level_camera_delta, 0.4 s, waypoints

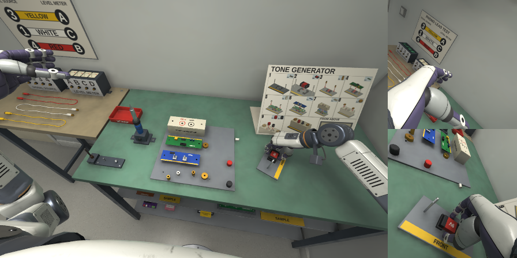R 326 573 348, 1 100 0, -81 0 59, 21, tips 15 21 124, 16 70 125, 7 43 66, -10 41 58, -22 40 52. L -335 199 373, 67 33 67, 69 6 -72, 96, tips 15 12 123, 21 -106 124, 4 -106 125, -13 -107 122, -28 -104 102. Base. Camera 1446, 0 76 65, 100 0 0

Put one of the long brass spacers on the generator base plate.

R501496501500500500501t500500500i500502500m499500508r500499506l501499507 L500500500 B500500500
